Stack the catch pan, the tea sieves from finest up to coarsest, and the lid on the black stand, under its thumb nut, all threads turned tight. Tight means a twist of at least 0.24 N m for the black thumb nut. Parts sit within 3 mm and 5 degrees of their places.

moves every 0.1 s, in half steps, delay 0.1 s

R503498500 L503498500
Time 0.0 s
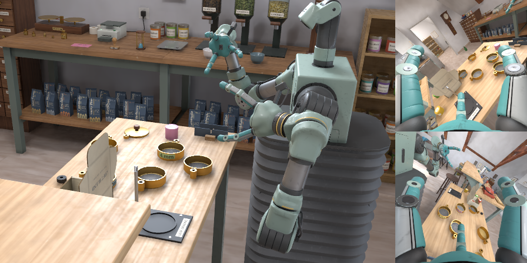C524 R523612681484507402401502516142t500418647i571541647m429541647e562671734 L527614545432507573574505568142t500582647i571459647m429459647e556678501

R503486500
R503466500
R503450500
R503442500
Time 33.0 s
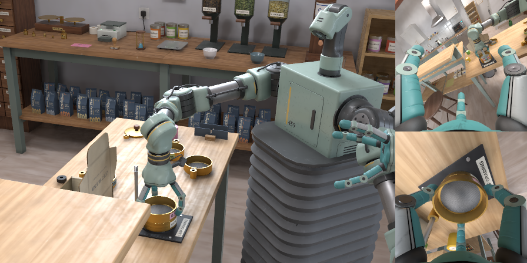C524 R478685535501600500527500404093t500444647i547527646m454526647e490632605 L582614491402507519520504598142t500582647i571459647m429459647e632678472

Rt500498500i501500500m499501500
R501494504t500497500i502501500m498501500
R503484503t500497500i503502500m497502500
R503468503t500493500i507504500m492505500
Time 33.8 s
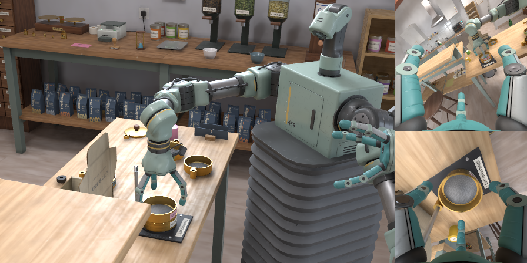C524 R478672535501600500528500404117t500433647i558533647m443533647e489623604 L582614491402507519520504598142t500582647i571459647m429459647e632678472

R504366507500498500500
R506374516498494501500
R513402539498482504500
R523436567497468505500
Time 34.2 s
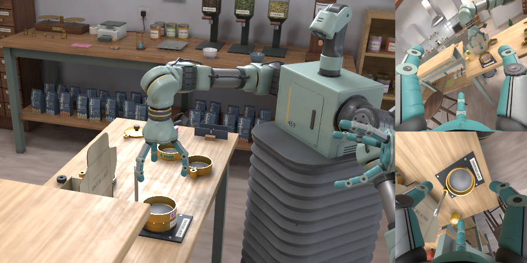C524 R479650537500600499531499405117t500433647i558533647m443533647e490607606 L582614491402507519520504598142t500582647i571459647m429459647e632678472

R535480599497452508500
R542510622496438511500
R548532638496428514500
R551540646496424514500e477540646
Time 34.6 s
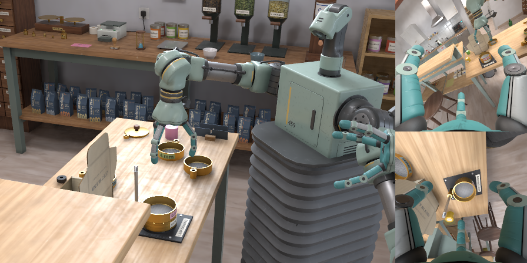C524 R485649556494600496562501421117t500433647i558533647m443533647e484608627 L582614491402507519520504598142t500582647i571459647m429459647e632678472

R554546649499422514500e489542647
R554550649503420513500
R553554647507418508500
R550560644511416504500
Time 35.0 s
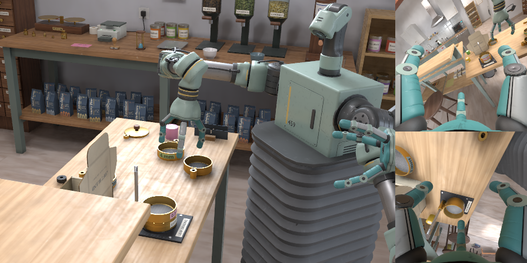C524 R494658582488599491591507459117t500433647i558533647m443533647e483614654 L582614491402507519520504598142t500582647i571459647m429459647e632678472

R550566641514416498500
R548568636516418494500
R543572624513428491500
R538578609512442490500
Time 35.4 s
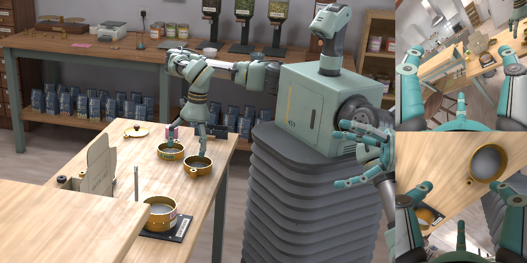C524 R502670606494600495599507508117t500433647i558533647m443533647e489619677 L582614491402507519520504598142t500582647i571459647m429459647e632678472

R530578585509462492500
R522572563508478493500
R514556538506490495500
R510538523
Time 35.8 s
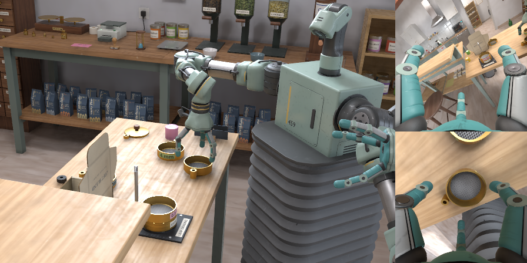C524 R506684619499600499596501527117t500433647i558533647m443533647e495625689 L582614491402507519520504598142t500582647i571459647m429459647e632678472

R505520512
hold
R501500502500500500500
hold
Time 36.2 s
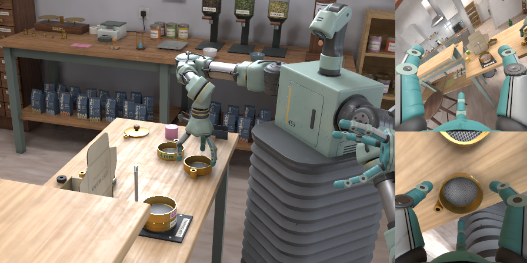C524 R507686620500600500596500527117t500433647i558533647m443533647e496627690 L582614491402507519520504598142t500582647i571459647m429459647e632678472

hold
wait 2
R502498499
hold
hold
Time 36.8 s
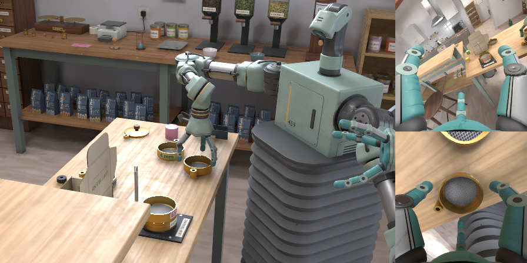C524 R507686620500600500596500527117t500433647i558533647m443533647e496627689 L582614491402507519520504598142t500582647i571459647m429459647e632678472

R500498500
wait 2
R501502502t500506500i497499500m502498500
R501510502t500507500i496498500m504498500
R503522500i496498500m504498500
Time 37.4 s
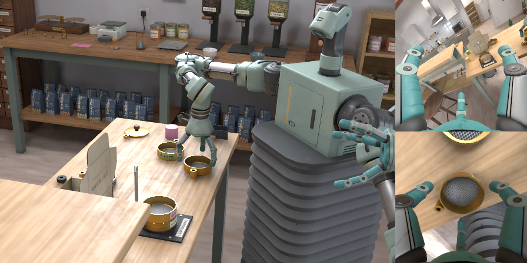C524 R506687620500600500596500527111t500438647i556532647m444532647e496627689 L582614491402507519520504598142t500582647i571459647m429459647e632678472

R503534500t500502500i496498500m504498500
R503534500i496498500m504498500
R501528502i496497500m504498500
R501514502t500502500i496497500m504497500
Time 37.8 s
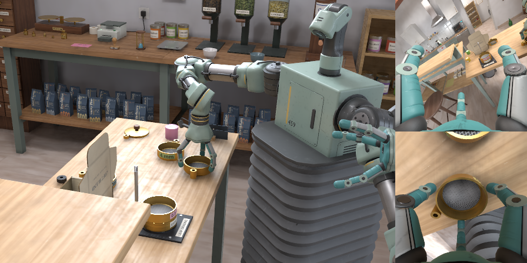C524 R507693620500600500596500527103t500440647i551530647m449530647e496630689 L582614491402507519520504598142t500582647i571459647m429459647e632678472

Rt500503500i496497500m504497500
Rt500504500i499500500m504497500
Rt500503500m501500500
Rt500503500m500501500
Rt500501500i495497500m505498500
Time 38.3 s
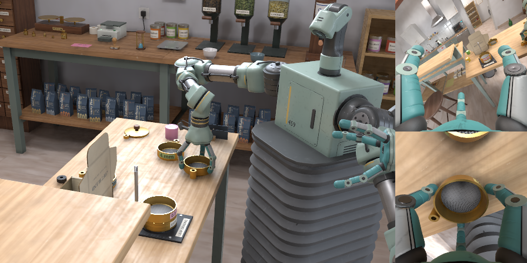C524 R506694620500600500596500527096t500444647i549528646m452528647e496631689 L582614491402507519520504598142t500582647i571459647m429459647e632678472

Rt500507500i486492500m513492499
Rt500514499i479488498m521487497
Rt500516499i478488497m522487497
Rm522489497
hold
R501496502
R501488502m521489497
R500474500499502498500
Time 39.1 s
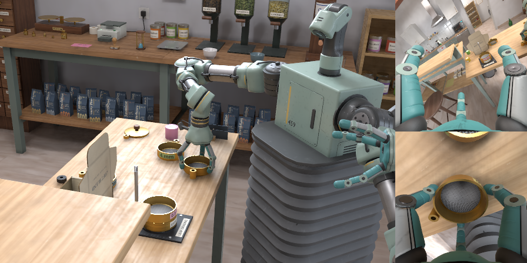C524 R507694620500600500596500527093t500444647i548527647m453526646e496631689 L582614491402507519520504598142t500582647i571459647m429459647e632678472

R498450489499508498500
R492430472500516500500
R482412445500530500500
R474402420500542500500
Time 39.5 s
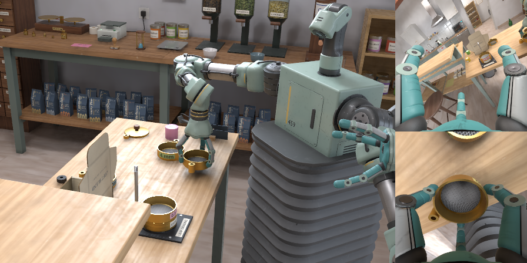C524 R505683615500600500598500519093t500445647i548527647m453526646e493626684 L582614491402507519520505598142t500582647i571459647m429459647e632678472

R465400398500554497500
R462402385500560497500
R460404379500566497500
R458406378499566498500
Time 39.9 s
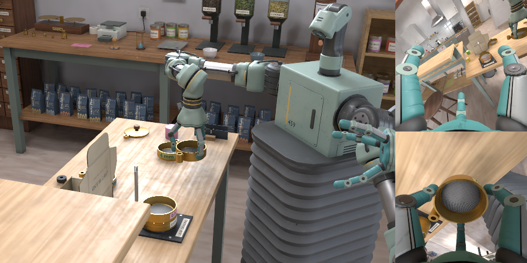C524 R498666596502600500599498483093t500445647i548527647m453526646e485619664 L582614491402507519520504598142t500582647i571459647m429459647e632678472

R458406378499566498500
R458406378499566498500
R457410376502568499500
R457420373502570499500
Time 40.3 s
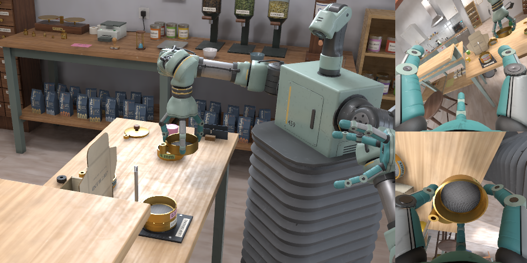C524 R491650574503600499584497445093t500445647i548527647m453526646e483609642 L582614491402507519520504598142t500582647i571459647m429459647e632678472

R455436370502572499500
R453456369502572499500
R453480372502570499500
R457500382500566500500
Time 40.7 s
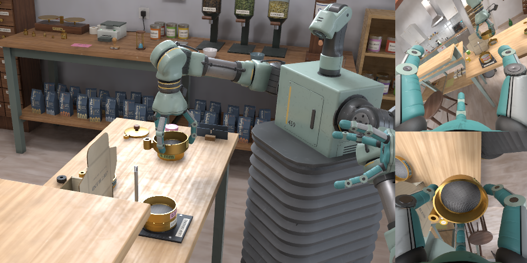C524 R483642550505600500552497415093t500445647i548527647m453526646e487602617 L582614491402507519519504598142t500582647i571459647m429459647e632678472

R467516407500552500500
R477522436498538501500
R485522468498520501500
R492518488498510501500
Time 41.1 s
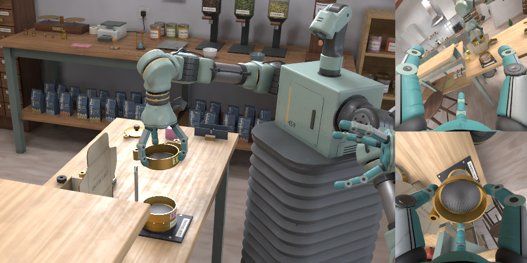C524 R478645535505600499528498404093t500445647i548527647m453526646e492604603 L582614491402507519520504598142t500582647i571459647m429459647e632678472

hold
hold
hold
hold
hold
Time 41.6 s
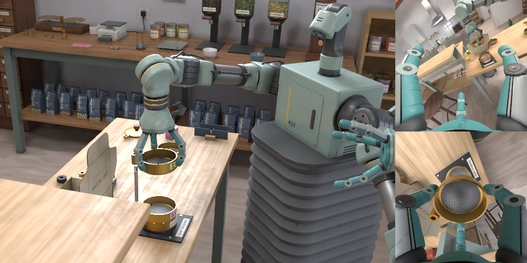C524 R478647535505600499527497404093t500445647i548527647m453526646e492605602 L582614491402507519520504598142t500582647i571459647m429459647e632678472

R502498506
hold
hold
R502496506
hold
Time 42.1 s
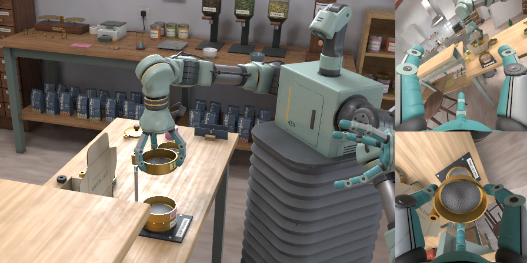C524 R478647535505600499527497404093t500445647i548527647m453526646e492605603 L582614491402507519520504598142t500582647i571459647m429459647e632678472

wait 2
R503498503
R503502503
R503508503502498499500
R503510503
R500512503
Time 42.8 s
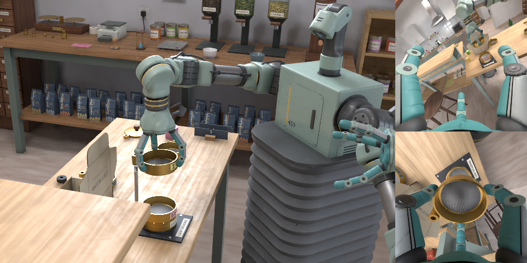C524 R478648535505600499527498404093t500445647i548527647m453526646e492606603 L582614491402507519520504598142t500582647i571459647m429459647e632678472

R500510503
R500510503
R501510504
R501510504
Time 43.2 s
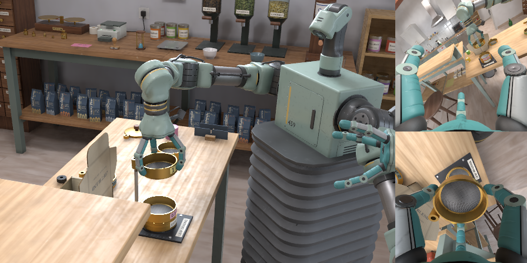C524 R478651535505600500528498404093t500445647i548527647m453526646e491608603 L582614491402507519520504598142t500582647i571459647m429459647e632678472

R501510504
R503510503
R503510503
R503508503
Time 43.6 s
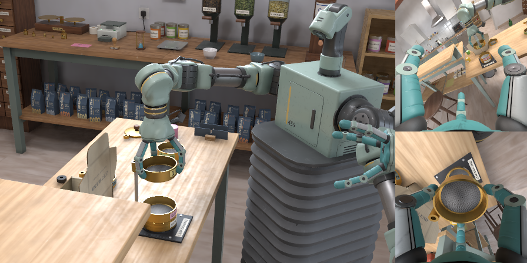C524 R478653535505600500528498404093t500445647i548527647m453526646e491609603 L582614491402507519520504598142t500582647i571459647m429459647e632678472

R503502503
hold
hold
R503500503498500501500
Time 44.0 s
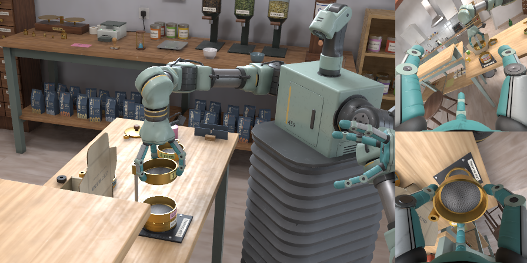C524 R478654535505600499527498404093t500445647i548527647m453526646e491610603 L582614491402507519520504598142t500582647i571459647m429459647e632678472

R503508503500500503500
R503524503500500506500i480488497m521488497
R503538503501500507500
R503554503
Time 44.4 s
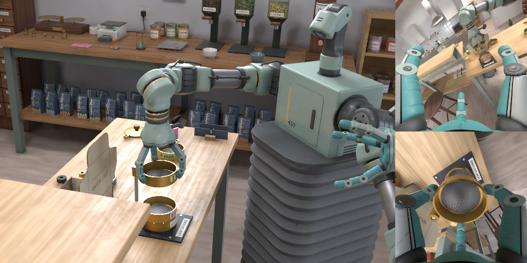C524 R478658535503600499528499404093t500444647i548527647m453526646e490613604 L582614491402507519520504598142t500582647i571459647m429459647e632678472

R503564503
R501572504
R503572503
R503560503501500502500
